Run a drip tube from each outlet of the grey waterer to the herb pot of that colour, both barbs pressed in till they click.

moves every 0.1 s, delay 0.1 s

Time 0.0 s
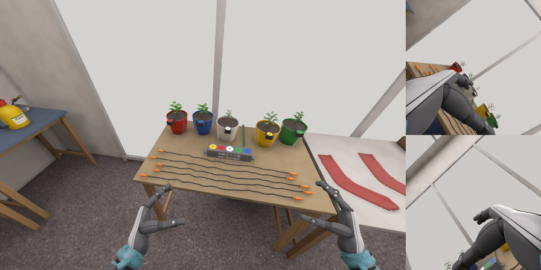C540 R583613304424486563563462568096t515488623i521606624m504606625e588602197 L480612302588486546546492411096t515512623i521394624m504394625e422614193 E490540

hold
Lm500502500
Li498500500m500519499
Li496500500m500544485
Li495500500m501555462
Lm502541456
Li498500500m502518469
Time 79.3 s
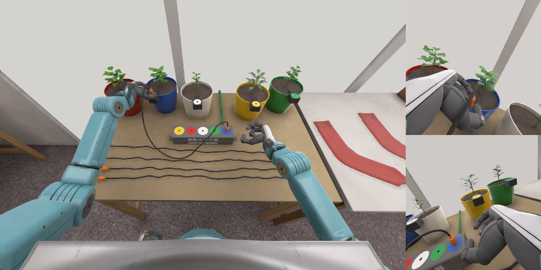C554 R542627341426549546554501584016t517525606i517568608m506543574e586612229 L448610384572550548556501417016t517475606i517431608m507457574e420602269 E500554

L499500500500512499500i500501500
L499500500500512499500
L499500500
L499499500500503500500
hold
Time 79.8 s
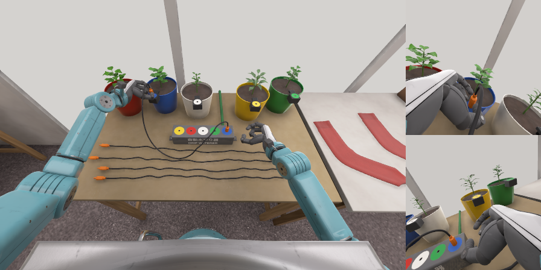C554 R542627341426549546554501584016t517525606i517568608m506543574e586612229 L448610383579550535540500408016t517475606i517432608m507456574e412596272 E500554

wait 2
Lt500497500i500501500
L500500499t500497499i500504499m500500499
Lt500499500i500502500m499500500
L499500500t501497500i501505500
hold
Lt501497500i501505500
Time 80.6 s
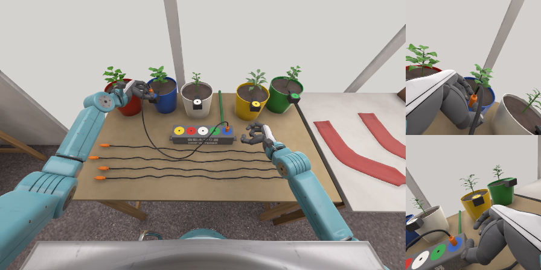C554 R542627341426549546554501584016t517525606i517568608m506543574e586612229 L448610383580550534539500408011t517472606i517435608m506457574e411595272 E500554

Lt500497500i500505500
Li500505500m501500500
Lt500497500i500505500
Lt500499500i500501499
Lt500495498i501505497m500500499
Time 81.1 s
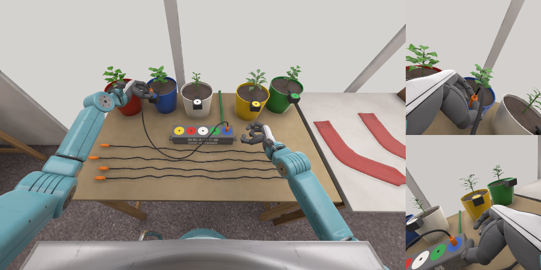C554 R542627341426549546554501584016t517525606i517568608m506543574e586612229 L447610383580550534539500408004t518468606i518441608m506457574e411595272 E500554

Lt501490494i502510493m500500497
Lt502486493i503514492
Lm500500497
Lm500500497
Lt501491496i502510495m500500497
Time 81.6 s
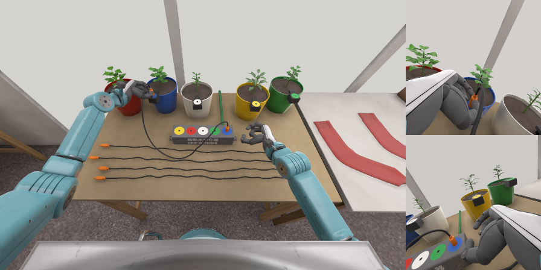C554 R542627341426549546554501584016t517525606i517568608m506543574e586612229 L447610383580550534539500408003t518467606i518441608m507457571e411595272 E500554

Lt501494497i502508496m500500497
Lm500500497
Li501508496m500500497
L500500500501498501500t500493496i501509495m500500497
L500504500506492503500t500492496i501510495m500500497
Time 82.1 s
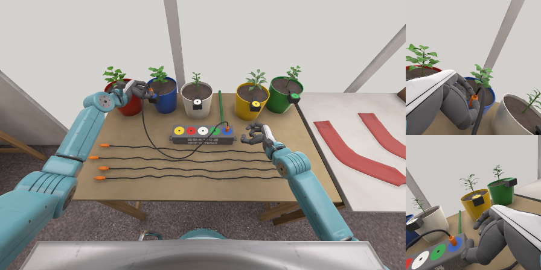C554 R542627341426549546554501584016t517525606i517568608m506543574e586612229 L447610383579550535540500408003t518467606i519441608m507456566e411595272 E500554

L501507500511485506500m500499498
L501508500512482508500t500491495i502511494
L500509500510482507500t499489494i502512493m500499499
L498509500506488504500t499486493i503514492
L498509500502495502500t498484491i503515491
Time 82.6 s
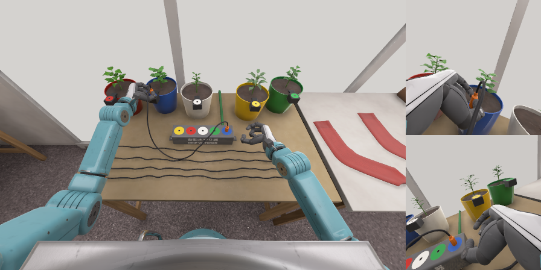C554 R542627341426549546554501584016t517525606i517568608m506543574e586612230 L447611385562548562561521423003t521467606i518442607m507455563e424605265 E500554

Lt498482490i503516490
L498508501499500501500t498481488i504518488
hold
hold
hold
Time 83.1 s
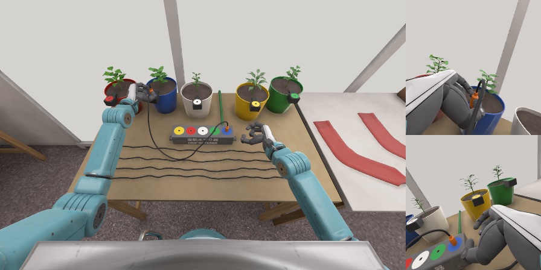C554 R542627341426549546554501584016t517525606i517568608m506543574e586612230 L447611385560548564562523425002t522467606i519443607m507455563e427607264 E500554

Le512503499
Le520504499
Le522503499
L500508501499504500500
L501510501499512500500e473493505
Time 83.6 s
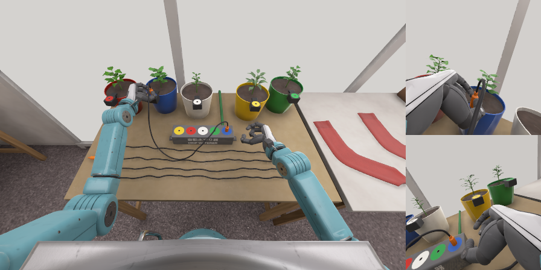C554 R542627341426549546554501584016t517525606i517568608m506543574e586612230 L447611385561548564561523424002t522466606i519443607m507455563e433608264 E500554

L500511501499518501500
L500512501499519501500
L499513500499519501500
L498514500498519501500t496481488i504518489
L498513500499515501500t498481489
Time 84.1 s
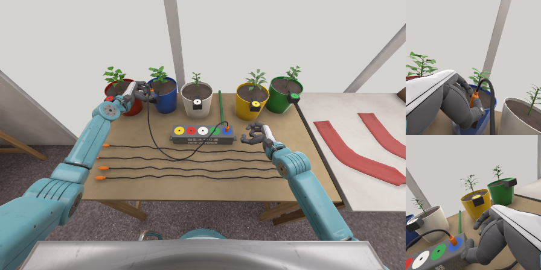C554 R542627342426549547554501584016t517525606i517568608m506543574e586612230 L447611385577548543536524410002t523466606i519443607m507455563e414599270 E500554

L499511499499508501500
L500511499
hold
L500511499499501500500
hold
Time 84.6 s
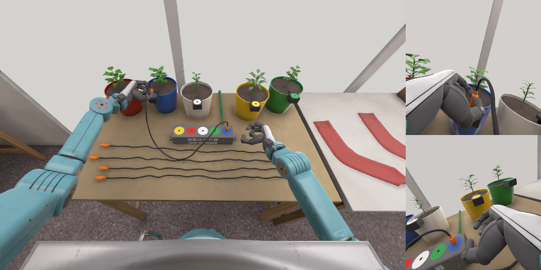C554 R542627342426549546554501584016t517525606i517568608m506543574e586612230 L447612385580548535526525407001t524466606i519443607m507455563e411595274 E500554

hold
hold
L500513498502492502500
L500514497505485503500
L501513497501485501500
